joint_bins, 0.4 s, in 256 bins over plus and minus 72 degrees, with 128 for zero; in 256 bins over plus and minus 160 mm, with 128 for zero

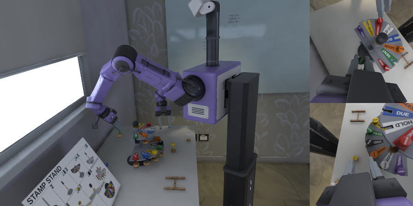R joints 71 29 89 107 -55 -77 -42, 326 52 155, -41 44 -80, 72 69 1, 43. L joints 143 38 -2 100 20 -66 -106, 459 296 221, -10 -57 -81, -98 19 -1, 21. Torso joints 833. Base. Camera -434 1085 730, 59 -74 -31, -79 -60 -7

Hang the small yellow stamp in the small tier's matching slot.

120 132 123 132 116 135 124 117 144 129 123 140 107 93 103 0 128 128 128 128
